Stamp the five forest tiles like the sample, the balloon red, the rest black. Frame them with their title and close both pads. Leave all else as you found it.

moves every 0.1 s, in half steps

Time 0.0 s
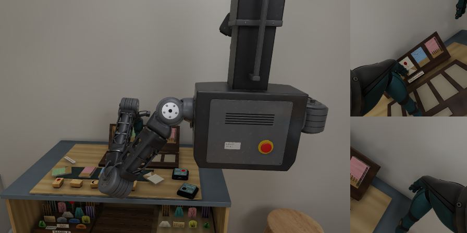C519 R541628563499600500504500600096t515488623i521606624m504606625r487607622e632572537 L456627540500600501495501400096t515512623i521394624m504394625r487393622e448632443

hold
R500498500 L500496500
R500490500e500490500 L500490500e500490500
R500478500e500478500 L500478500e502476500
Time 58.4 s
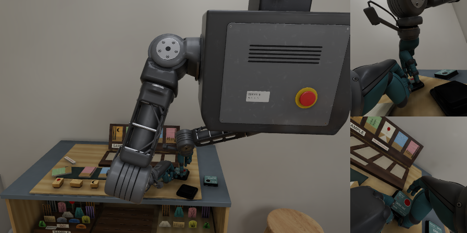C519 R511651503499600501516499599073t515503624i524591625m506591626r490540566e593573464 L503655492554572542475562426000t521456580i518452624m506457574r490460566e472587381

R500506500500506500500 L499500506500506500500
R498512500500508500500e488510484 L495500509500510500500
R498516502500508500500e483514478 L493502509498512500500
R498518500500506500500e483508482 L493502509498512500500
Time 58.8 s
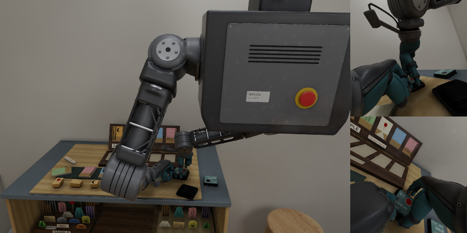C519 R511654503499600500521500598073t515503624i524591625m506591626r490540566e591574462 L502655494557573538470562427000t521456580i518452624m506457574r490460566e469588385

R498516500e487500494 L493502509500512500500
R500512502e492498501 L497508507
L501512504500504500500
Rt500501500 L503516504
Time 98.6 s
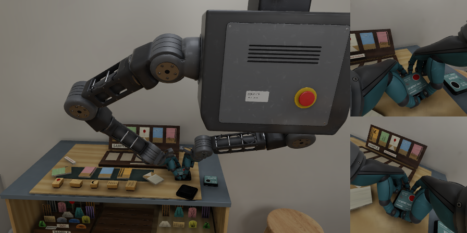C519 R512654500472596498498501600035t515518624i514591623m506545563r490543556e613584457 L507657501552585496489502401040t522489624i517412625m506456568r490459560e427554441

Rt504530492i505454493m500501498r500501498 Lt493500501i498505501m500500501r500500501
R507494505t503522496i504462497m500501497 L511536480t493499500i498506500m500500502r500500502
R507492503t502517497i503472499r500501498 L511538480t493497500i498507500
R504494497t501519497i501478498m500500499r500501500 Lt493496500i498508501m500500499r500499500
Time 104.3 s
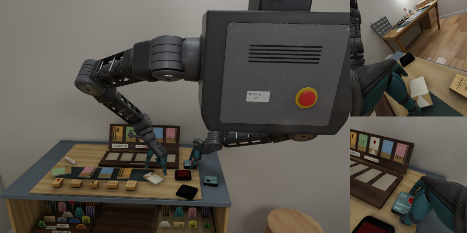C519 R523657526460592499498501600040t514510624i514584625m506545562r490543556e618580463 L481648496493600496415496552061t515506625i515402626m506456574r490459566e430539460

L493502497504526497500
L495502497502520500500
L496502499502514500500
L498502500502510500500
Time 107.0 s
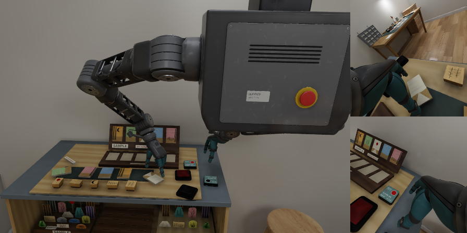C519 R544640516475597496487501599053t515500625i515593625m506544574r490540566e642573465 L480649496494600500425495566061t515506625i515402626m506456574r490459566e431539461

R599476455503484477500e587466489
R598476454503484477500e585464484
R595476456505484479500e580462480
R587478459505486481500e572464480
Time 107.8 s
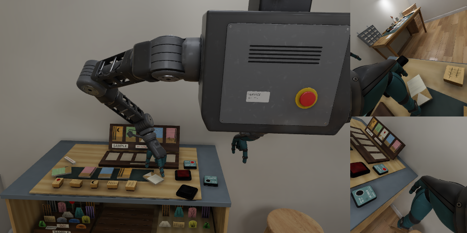C519 R575632502499600500471500596053t515500624i515593625m506544574r490540566e670561458 L480649496494600500425495566061t515506625i515402626m506456574r490459566e431540461

hold
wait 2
Li501498499m500500501
Lt500502499i503496499m499499512
Lt500504499i506494499m499488533
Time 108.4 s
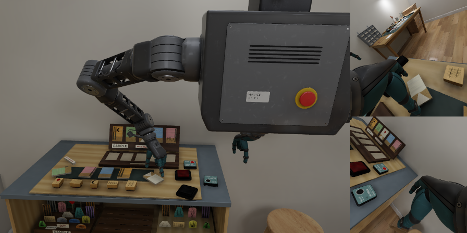C519 R576632502499600499471500596053t515500624i515593625m506544574r490540566e670560457 L480649496494600500425495566061t515506625i516403626m506457577r490459566e431540461

Lt500506499i507491498m499459547
Lt500505499i506493498m501445537
Lm501452517
Lm501472503
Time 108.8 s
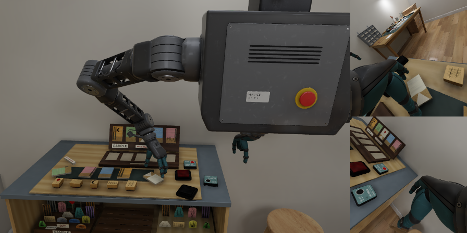C519 R576632502499600499471500596053t515500624i515593625m506544574r490540566e670560457 L480649496494600500425495566096t515512623i523395624m506405626r490459566e431540461

hold
hold
Lm500499499
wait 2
L500492500t500488501i500512501m500508500
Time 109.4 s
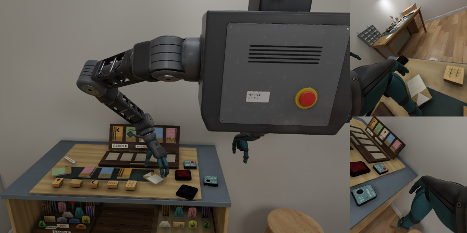C519 R576632502499600499471500596053t515500624i515593625m506544574r490540566e670560457 L480649496494600500425495566096t515512623i524395624m506394625r490459566e431540461

L500484500500496500500t500484501i500515501m500513500
L498482500500490498500t500486500i500513500m500513500
L498488500502482498500t500490500i500504500m500512500
L496494501502472500500i500505500m500505500
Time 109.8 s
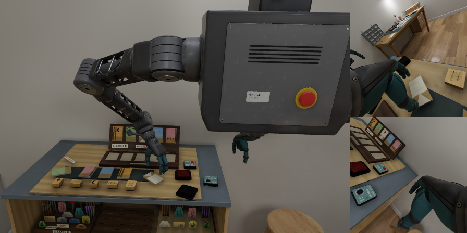C519 R576632502499600499471500596053t515500624i515593625m506544574r490540566e670560457 L480646496495600500421496561071t515495624i524410625m506409625r490459566e429538459

L498498498502466500500i500505500m500505500e485490480
L496502499502462498500t500496500i500502500m500501500
L496504499502462498500t500487499i500505500m500506499r500500498
L496504499502462500500t500496500i500503500m500502500r500500499
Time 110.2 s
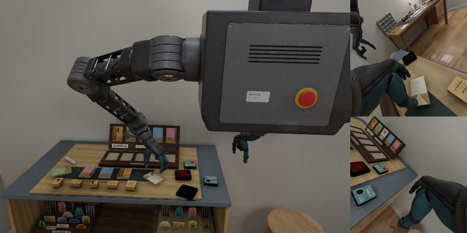C519 R576632502499600499471500596053t515500624i515593625m506544574r490540566e670560457 L479646496495600500408496539060t515488624i524414625m506413625r490459566e426536454

L498502498502462500500t500503500i500501500r500501500
L496502501502462500500i500498500
L496502499504462497500r500500501
L496504499504462499500
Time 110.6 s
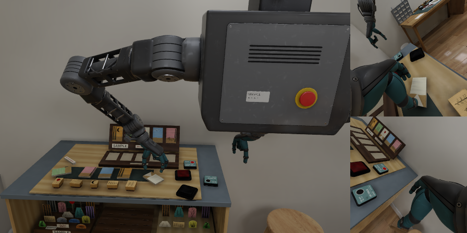C519 R576632502499600499471500596053t515500624i515593625m506544574r490540566e670560457 L478647496496600500401496512061t515491624i524415625m506414625r490460566e423535448

L496504499502462500500
L496502501502462500500
L498502498504462499500e491488483
L496502499504462499500
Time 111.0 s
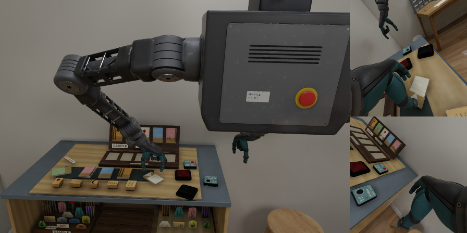C519 R576632502499600499471500596053t515500624i515593625m506544574r490540566e670560457 L477647495496600501401496484062t515491624i524415625m506414625r490460566e420533444

L498504500504462499500
L496504499502462502500
L496504499502464502500
L498502500502470502500
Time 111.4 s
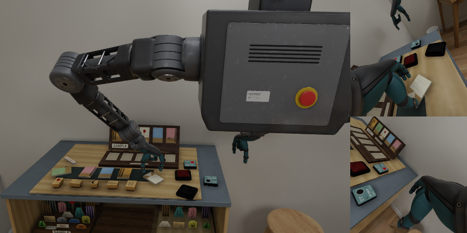C519 R576632502499600499471500596053t515500624i515593625m506544574r490540566e670560457 L477648495495600502409496458062t515491624i524415625m506414625r490460566e419531441

L498502500502474500500
L498500500502478500500e498490500
L498502498500480500500
L502502498500482500500
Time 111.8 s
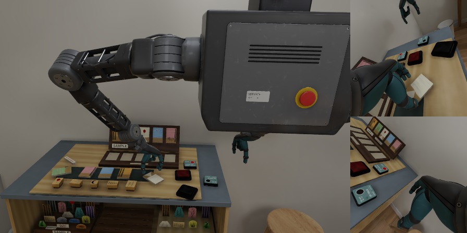C519 R576632502499600499471500596053t515500624i515593625m506544574r490540566e670560457 L476648495495600502417497444062t515491624i524415625m506414625r490460566e419530441

L502502498500480500500
L498502498500480502500
L496502501502478502500
L496500503502478502500
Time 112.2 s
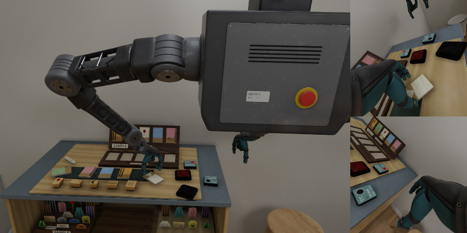C519 R576632502499600499471500596053t515500624i515593625m506544574r490540566e670560457 L476649495494600502426497433062t515491624i524415625m506414625r490460566e418534435

L496500501502480502500
L498500502502486500500
hold
L500500500500496500500
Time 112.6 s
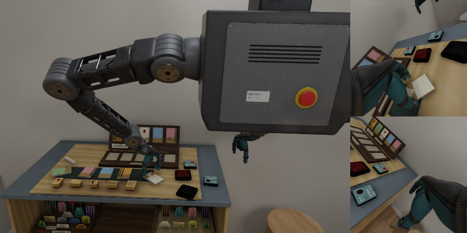C519 R576632502499600499471500596053t515500624i515593625m506544574r490540566e670560457 L476649495494600502433497425062t515491624i524415625m506414625r490460566e418535432

hold
hold
hold
hold
L505508495
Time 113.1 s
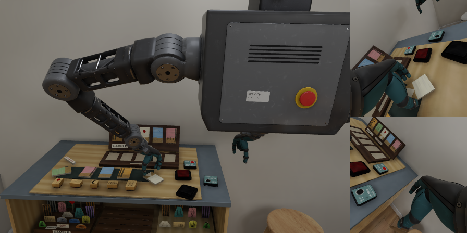C519 R576632502499600499471500596053t515500624i515593625m506544574r490540566e670560457 L476649495494600502434497425062t515491624i524415625m506414625r490460566e418535432

L511516490
L515528490
L511534492500502500500
L505532495
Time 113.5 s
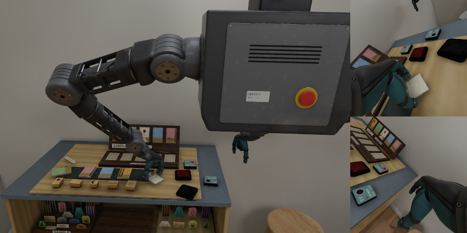C519 R576632502499600499471500596053t515500624i515593625m506544574r490540566e670560457 L478655493494600502434497425062t515491624i524415625m506414625r490460566e419540433

L502522498
R500500500 L500510500
hold
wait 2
Lt500494500i500505500m500505500
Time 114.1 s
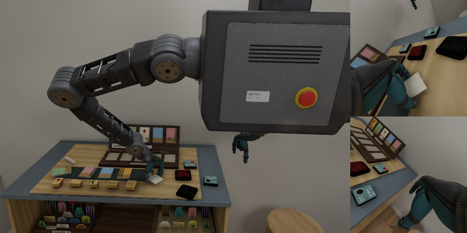C519 R576632502499600499471500596053t515500624i515593625m506544574r490540566e670560457 L478657493494600502433497425062t515491624i524415625m506414625r490460566e420542433

hold
Li500505500m500505500
Lt500501500i500501500m500505500
Lt500497500i500502500m500501500r500500499
Lt500491500i500503500m500502500r500500497
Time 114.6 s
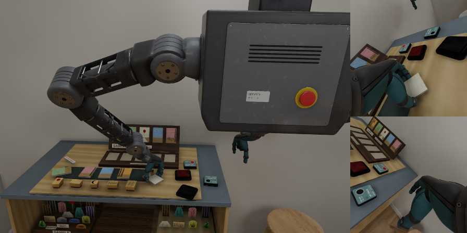C519 R576632502499600499471500596053t515500624i515593625m506544574r490540566e670560457 L478657493494600502433497425054t515488624i524419625m506419625r490460566e419542433

Lt500489499i500504499
Li500504500m500504499r500500497
Li499505500m500505499r500500497
Lt501492499
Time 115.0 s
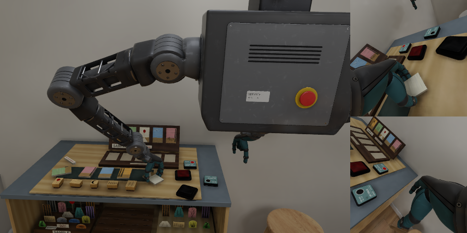C519 R576632502499600499471500596053t515500624i515593625m506544574r490540566e670560457 L478657493494600502433497425052t515486624i524419626m506419625r490460562e419542433

Lr500500497
Lt501491499r500499497
L500494500
L500480500r500499497
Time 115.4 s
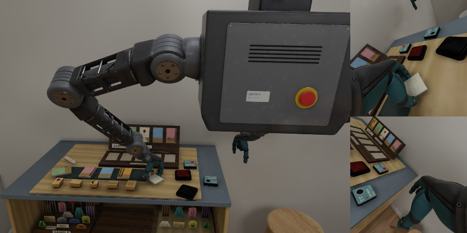C519 R576632502499600499471500596053t515500624i515593625m506544574r490540566e670560457 L478656493494600502433497425052t515486624i523419626m506419625r490459558e419542433

L500464500500496500500
L498452502500490500500
L498454502500482500500r500499499
L497468505500474500500
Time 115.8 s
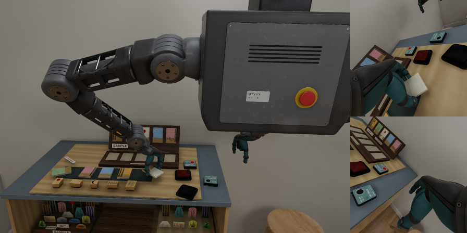C519 R576632502499600499471500596053t515500624i515593625m506544574r490540566e670560457 L478647493493600501441497420052t515486624i523419626m506419625r490458556e417536431

L495484505500466498500
L493494505500462498500
L495498505500460500500
L495500505500460500500
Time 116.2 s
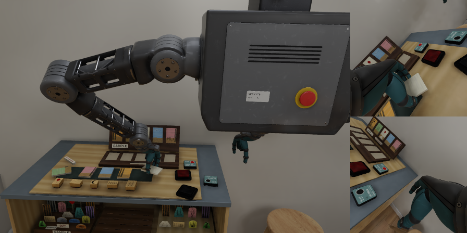C519 R576632502499600499471500596053t515500624i515593625m506544574r490540566e670560457 L477646494494600499464497407052t515486624i523419626m506419625r490457556e417537429

L495500505502462500500
L495500505502462500500
L495500505500460500500
L495500507500460498500
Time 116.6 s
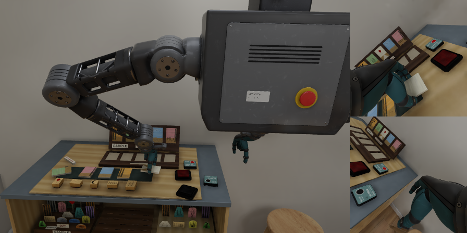C519 R576632502499600499471500596053t515500624i515593625m506544574r490540566e670560457 L476646495495600498492498400052t515486624i523419626m506419625r490457556e418540429

L495500505502460498500e505514509
L495500505502462500500
L493500505500462500500
L495500505500460500500
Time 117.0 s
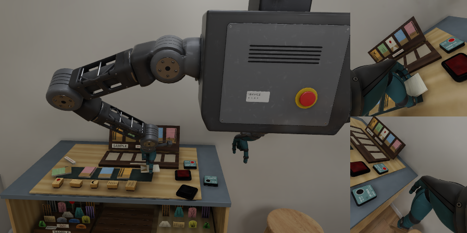C519 R576632502499600499471500596053t515500624i515593625m506544574r490540566e670560457 L474646496497600497520498402052t515486624i523419626m506419625r490457556e419543431

L495500505502460500500
L495500505502460500500
L492500503500462500500
L495500505500462500500
